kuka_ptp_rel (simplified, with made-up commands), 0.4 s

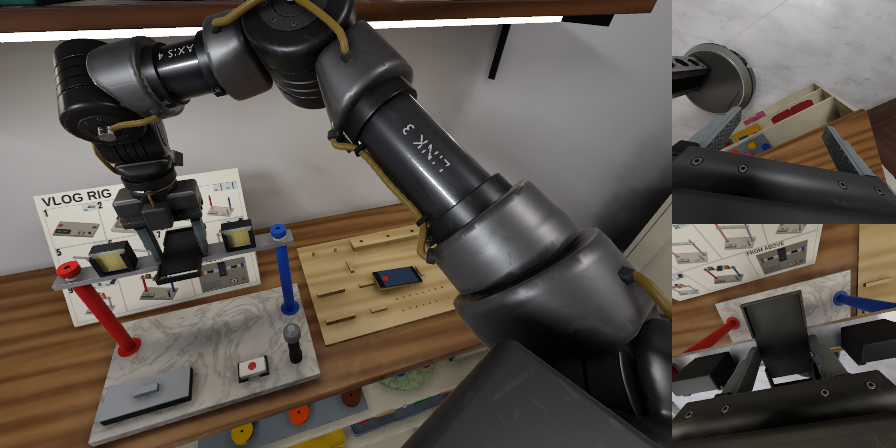R joints 121 2 -123 75 -67 38 3, 592 -83 254, -1 0 -100, -37 -93 0, 65. L joints 144 64 -130 136 -82 22 92, 354 411 236, 0 0 -100, 89 46 0, 110. Torso joints 671. Base. Head -38 38. Camera 117 -53 619, 62 -49 -62, -62 -78 0

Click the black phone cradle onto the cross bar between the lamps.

R: PTP_REL {A1 -1.17, A2 -0.03, A3 -0.11, A4 -0.11, A5 0.48, A6 -0.93, A7 0.19}
R: GRIP(55.1)
L: PTP_REL {A1 -0.26, A2 -0.23, A3 -0.04, A4 -0.43, A5 0.11, A6 -0.02, A7 -0.23}
